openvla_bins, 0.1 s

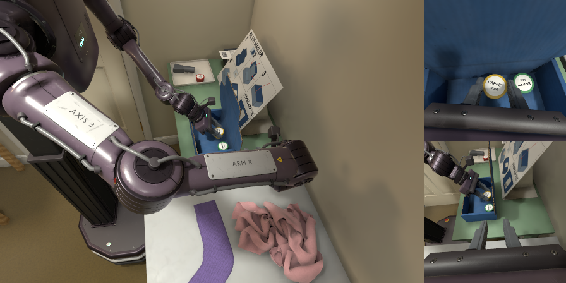R 126 31 758, -19 -21 96, 98 -13 16, 28. L 26 -46 1040, 64 45 62, 2 80 -60, 43. Base. Camera 855, 5 -60 -80

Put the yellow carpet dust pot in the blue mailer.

128 128 128 128 128 128 65 130 131 132 128 128 128 69 128 128 128
